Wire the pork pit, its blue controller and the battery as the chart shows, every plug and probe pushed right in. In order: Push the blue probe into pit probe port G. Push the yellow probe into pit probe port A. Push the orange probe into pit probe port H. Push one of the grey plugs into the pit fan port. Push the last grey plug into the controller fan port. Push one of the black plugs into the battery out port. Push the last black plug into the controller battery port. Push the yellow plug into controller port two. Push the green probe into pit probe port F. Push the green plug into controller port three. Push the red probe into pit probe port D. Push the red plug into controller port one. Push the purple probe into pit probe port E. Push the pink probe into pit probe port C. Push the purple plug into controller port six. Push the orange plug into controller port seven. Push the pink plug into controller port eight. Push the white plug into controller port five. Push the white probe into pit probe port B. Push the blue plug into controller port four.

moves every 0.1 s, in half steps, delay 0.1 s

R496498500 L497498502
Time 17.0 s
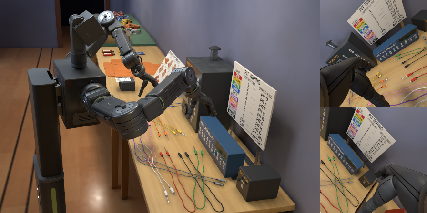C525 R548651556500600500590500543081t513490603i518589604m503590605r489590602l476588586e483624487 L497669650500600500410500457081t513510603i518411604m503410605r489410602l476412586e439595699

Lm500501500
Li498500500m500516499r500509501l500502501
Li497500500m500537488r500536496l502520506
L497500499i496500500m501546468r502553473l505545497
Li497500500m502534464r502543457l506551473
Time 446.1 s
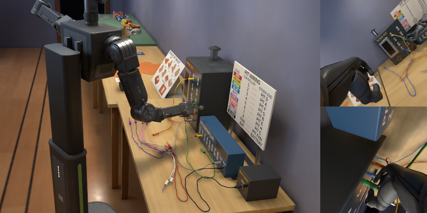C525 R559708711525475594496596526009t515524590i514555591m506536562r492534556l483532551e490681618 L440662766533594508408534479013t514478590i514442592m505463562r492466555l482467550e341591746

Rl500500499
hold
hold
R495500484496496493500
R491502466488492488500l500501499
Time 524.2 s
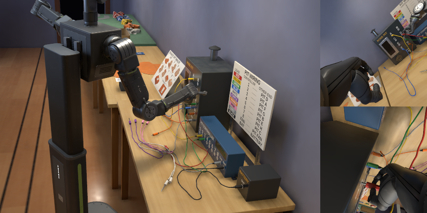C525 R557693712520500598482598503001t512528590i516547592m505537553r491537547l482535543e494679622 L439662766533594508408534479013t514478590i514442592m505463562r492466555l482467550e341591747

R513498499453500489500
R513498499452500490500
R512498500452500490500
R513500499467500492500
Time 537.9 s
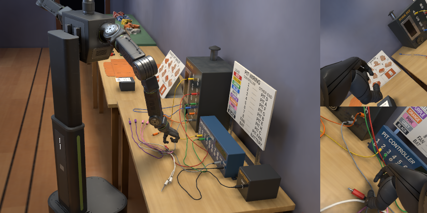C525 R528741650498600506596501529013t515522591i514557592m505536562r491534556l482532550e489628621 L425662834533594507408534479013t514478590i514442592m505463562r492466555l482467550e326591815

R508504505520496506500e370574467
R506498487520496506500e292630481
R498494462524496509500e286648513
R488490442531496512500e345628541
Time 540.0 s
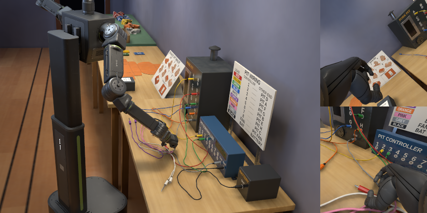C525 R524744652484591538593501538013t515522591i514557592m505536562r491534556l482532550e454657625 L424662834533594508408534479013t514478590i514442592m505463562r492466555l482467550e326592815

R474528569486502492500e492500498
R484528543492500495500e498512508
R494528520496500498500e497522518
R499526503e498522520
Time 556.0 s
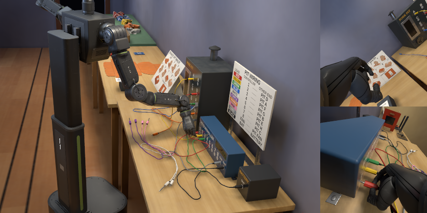C525 R563743680535592517507515401002t513528590i515547592m506538553r491536547l481535543e479678669 L424662834533594507408534479013t514478590i514442592m505463562r492466555l482467550e326592815

R506500499
R507500500503500501500
R507502500484500496500
R508502502471500494500
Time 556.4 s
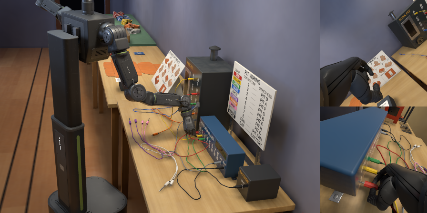C525 R564742680535591522507521402002t513528590i515547592m506538553r491536547l481535543e479678668 L424662834533594507408534479013t514478590i514442592m505463562r492466555l482467550e326592815

R507502500
R507502500497498499500
R507504503512500504500
R508504502524500509500
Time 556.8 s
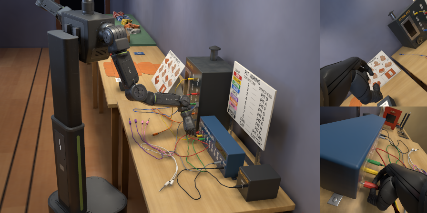C525 R564742680536591518507517402002t513528590i515547592m506538553r491536547l481535543e479678669 L424662834533594507408534479013t514478590i514442592m505463562r492466555l482467550e326592815

hold
R509502499501498502500
R509504499482498497500
R510504501470498493500
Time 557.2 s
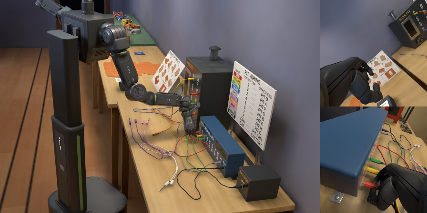C525 R564742680534591522507521402002t513528590i515547592m506538553r491536547l481535543e480678669 L424662834533594507408534479013t514478590i514442592m505463562r492466555l482467550e326592815

R510502501
R509502504497498499500
R509502504504498502500
hold
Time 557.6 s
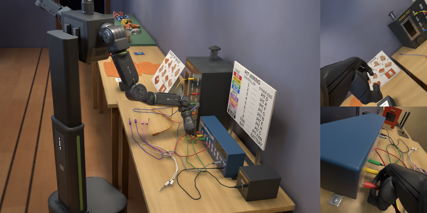C525 R564742680536591518506517402002t512528590i516546592m506538553r491536547l481535543e480678670 L424662834533594507408534479013t514478590i514442592m505463562r492466555l482467550e326592815

hold
hold
R510502501500498500500
hold
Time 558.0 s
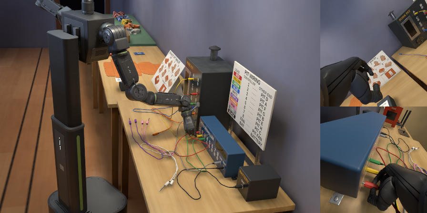C525 R564742680535592519506518402002t512528589i515547592m506538553r491536547l481535543e480678670 L424662834533594507408534479013t514478590i514442592m505463562r492466555l482467550e326592815

hold
R504502500t503513494i503487492
Rt501504499i501495498
Rt500499500i500501500
R504502500501496502500t500499500
R499500498500490500500t500498500i500501500
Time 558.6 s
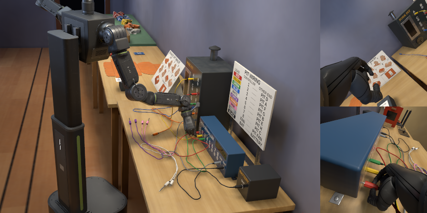C525 R564742681536591519507518402004t512527590i515548592m506538553r491536547l481535543e479678670 L424662834533594507408534479013t514478590i514442592m505463562r492466555l482467550e326592815

R492500498502482499500t500498500i500502500
R486500497501476497500t500495501i499506499m500500501r500500501l500500501
R481498495501474497500t502502501i500500499m500499510r500498508l501498507
R482498494t502504500i500500501l501498507
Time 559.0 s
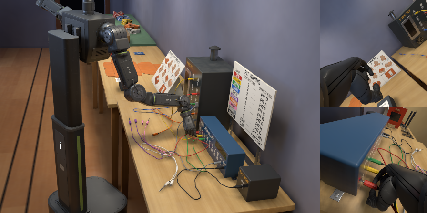C525 R563742681534591523516518403009t512523590i515551591m506538554r491535548l481535543e476678666 L425663835533594507408534479013t514478590i514442592m505463562r492466555l482467550e326592815

R488498496502488499500t502504500i500501501
R493500497t501504500i500501500
hold
Rt500504500
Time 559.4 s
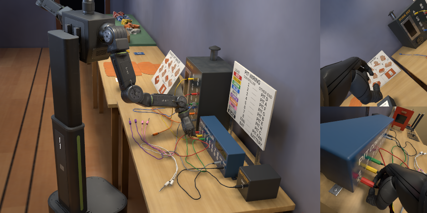C525 R561742680533591526523518404004t514528591i515551592m506537562r491534555l482533550e474678663 L424662834533594507408534479013t514478590i514442592m505463562r492466555l482467550e326592815

Rt500501499i500497499
Rt501504497i501493497m500500498r500500498l500500498
Rt501508495i502490495m500500497
Rt501506497i501493497r500500497l501500498
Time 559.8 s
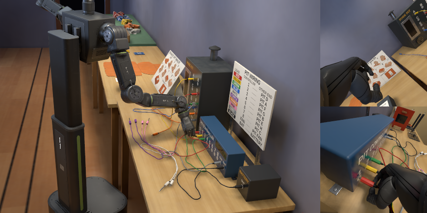C525 R561742680533591526523519404001t514529590i515549591m506537561r491534554l482533549e474678663 L425662834533594507408534479013t514478590i514442592m505463562r492466555l482467550e326591815

Rt501503499i501497499m500500497l501501498
Rr500500498
Ri501497499m500500497r500500498l500500498
Rt501504498i500496498r500500498l500500498
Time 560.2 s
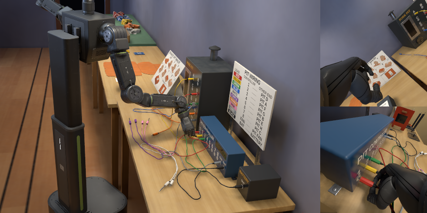C525 R561742680533591526523519404000t514530590i516548591m506537558r491534552l482534547e474678663 L424662834533594507408534479013t514478590i514442592m505463562r492466555l482467550e326592815

Rt501505498i500495498m500500497r500500498
Rt501506498i501494497r500501498l500501498
Rt501507497i501493497m500500498r500501498
R503500501492500498500t502511495i502489494m500500498
R507498503478500495500t503515492i503485491r500501499
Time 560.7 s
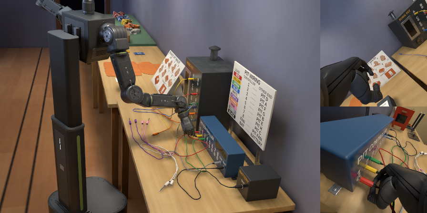C525 R561742680533591525523518404000t514531589i516547591m506537554r491535548l482534544e474678663 L424662834533594507408534479013t514478590i514442592m505463562r492466555l482467550e326592815

R510498505464500491500t503515491r500501499l500501499
R513496506456500489500
Rt503514492i503486491r500501499
R515494505496500498500m500501500
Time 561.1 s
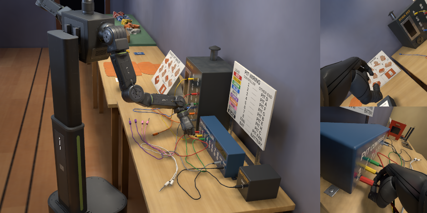C525 R561743680537593506523497403000t514535588i516544590m506537553r491536547l481535543e476679668 L424662834533594508408534479013t514478590i514442592m505463562r492466555l482467550e326592815

R515494502524500504500i503487492
R515494502540498508500
R515494502546498510500
R515492502548498510500t504512492i503486491
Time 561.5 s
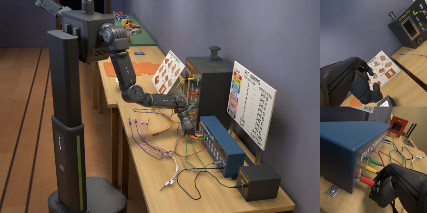C525 R562743680534592521523514404000t512536588i516544590m506538552r492536547l481535543e475678665 L424662834533594508408534479013t514478590i514442592m505463562r492466555l482467550e326591815

R515492502532500506500
R515492505503500501500
R515492505484498496500t505514491i503486490
hold
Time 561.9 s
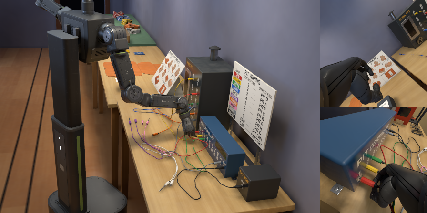C525 R562743681532590529522523405000t511536589i516543591m506538553r492536547l481535543e475678664 L424662834533594508408534479013t514478590i514442592m505463562r492466555l482467550e326592815

hold
hold
R512492504499500498500
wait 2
R514492503497500499500
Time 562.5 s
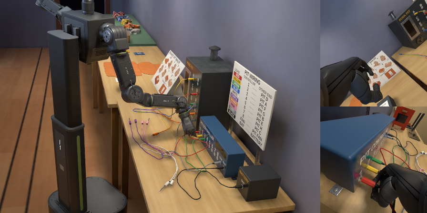C525 R562743681533591526522519404000t510537589i516543591m506538553r492536547l481535543e475678665 L424662834533594508408534479013t514478590i514442592m505463562r492466555l482467550e326591815

R514494503486500497500
R515494502471500494500
R515494502459498490500i503485489
R516492504457498491500
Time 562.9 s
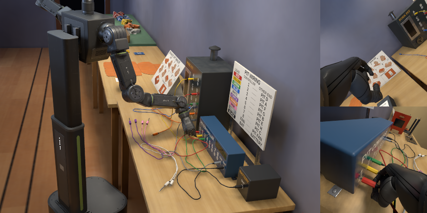C525 R563743680535592514523507403000t509538589i516542591m506538552r492536547l481535543e476679668 L424662834533594508408534479013t514478590i514442592m505463562r492466555l482467550e326592815

R514492508481498495500t508513491
R512492509508498502500t508513492i503486490
R514492508532498506500
R514492508543498509500t508514492i503486489
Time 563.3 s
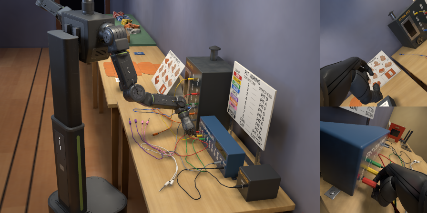C525 R563743680535593512523504403000t509539588i517540591m506539552r492536547l481535543e476679668 L424662834533594508408534479013t514478590i514442592m505463562r492466555l482467550e326592815

R515494510546498510500
R514494508540498508500t509514491i504485487
R515494505518500503500
R516494504492500498500
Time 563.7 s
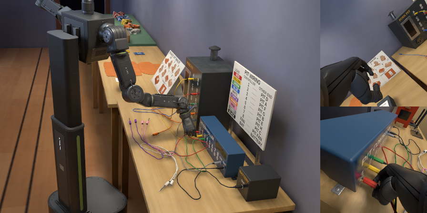C525 R563743681531590532523526406000t509542588i517539591m506539551r492536547l481535543e475678665 L424662834533594508408534479013t514478590i514442592m505463562r492466555l482467550e326592815

R515494502484500496500
R516492504
hold
hold
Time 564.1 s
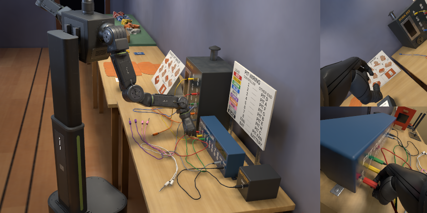C525 R563743681532591526523519404000t509542588i517539591m506539551r492536547l481535543e476678667 L424662834533594508408534479013t514478590i514442592m505463562r492466555l482467550e326592815

hold
R514492503492500498500
R514492503478500495500
R514492503465500493500
R514494503457500491500
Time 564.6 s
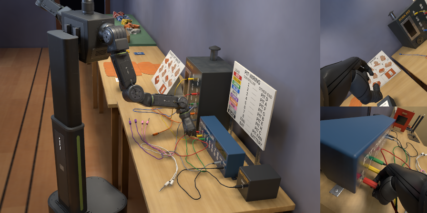C525 R563743680534592520523512403000t509542588i517538591m506539551r492536547l481535543e476679668 L424662834533594508408534479013t514478590i514442592m505463562r492466555l482467550e326592815

hold
R512494504495498499500
R513494506522498505500
R513494506538498509500
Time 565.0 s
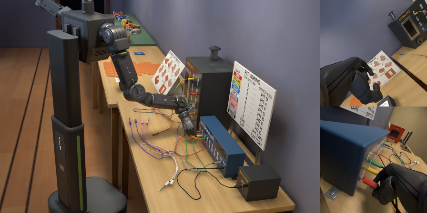C525 R563744680536593508524499403000t509542588i517538590m506539551r492536547l481535543e477679670 L424662834533594508408534479013t514478590i514442592m505463562r492466555l482467550e326592815

R511494507546500510500
R511494507548500510500
R512494504532500506500
R513494502504498500500
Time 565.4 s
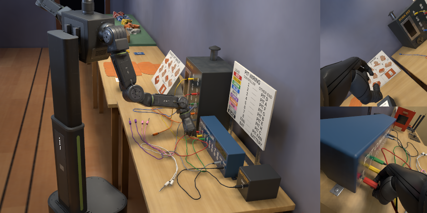C525 R563744681531590530523524406000t509543588i517538590m506539551r492536547l481535543e475679666 L424662834533594508408534479013t514478590i514442592m505463562r492466555l482467550e326592815

R513494502477498493500
R513494502462498491500
R514492503463498492500
R512492504475500494500
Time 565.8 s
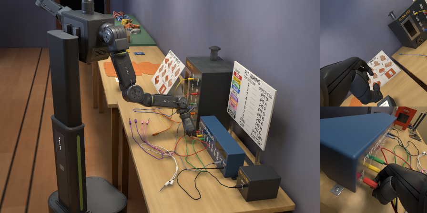C525 R563744681533592521524513404000t509543588i517537590m506539551r492536547l481535543e476679669 L424662834533594508408534479013t514478590i514442592m505463562r492466555l482467550e326592815

R512492504
hold
hold
hold
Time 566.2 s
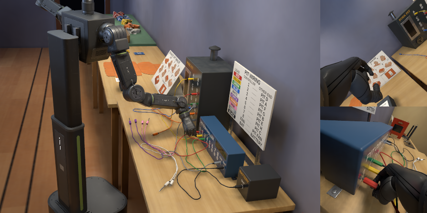C525 R563744680535593514524505403000t509543588i517538590m506539551r492536547l481535543e476679670 L424662834533594508408534479013t514478590i514442592m505463562r492466555l482467550e326592815

R504498502t508510493i503489490r500500501
R509496504t506502498i501497496m500498505l501498502
R510494505t505492501i499507500m500497509r500498505l500499504
R512492504t504489502i498510501m499499508r500498508l500499504
Rt506490502i499508501m499499508r500498507l500499503
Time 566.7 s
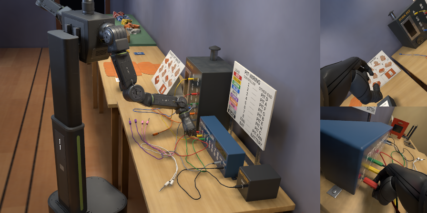C525 R564744680535593514524505403000t508538589i516542591m506537554r492535550l482534545e476679670 L424662834533594508408534479013t514478590i514442592m505463562r492466555l482467550e326592815

Rt508492501i499507502m499500506r500500506l500500502
Rt508497499i499505501m500500505r500500504
R504500500498500501500t506501498m500501506r500500503l500500501
Rt504497498i499507500m500500506l501499502
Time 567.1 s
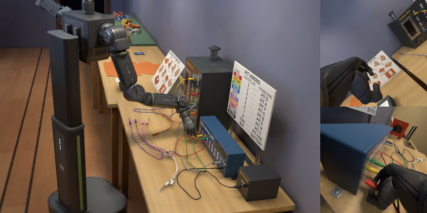C525 R564743681535593513524505403004t516527592i515549592m505537560r492534556l481534548e477679670 L424663835533594507408534479013t514478590i514442592m505463562r492466555l482467550e326592815

hold
Rt500498499i500506500m500499505r500500499
Rt497501500i499505500
R502504496t496498501i499509500r500500498
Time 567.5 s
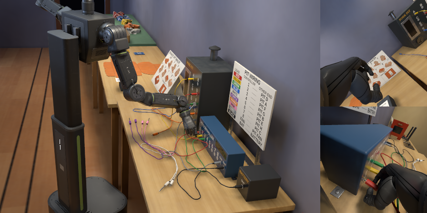C525 R564742681535593513524504403008t518524590i515553591m505537565r492534557l482533550e477679671 L424663835533594507408534479013t514478590i514442592m505463562r492466555l482467550e326592815

hold
R499504494t498496500i498510500m500499502
R490504492i498509501m500499501
R482502490i498509501m500499500
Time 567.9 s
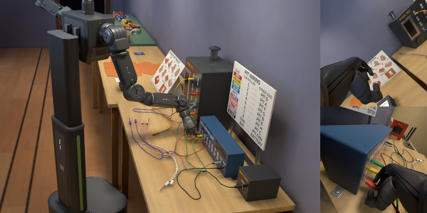C525 R564742681535593513524504403012t514522590i515557590m505537566r492534556l482533550e476679670 L424663835533594507408534479013t514478590i514442592m505463562r492466555l482467550e326592815

R473500486m500500499
R470496485i499506502m500500498
R473496486i499503501m500500497
R480498491i499501501
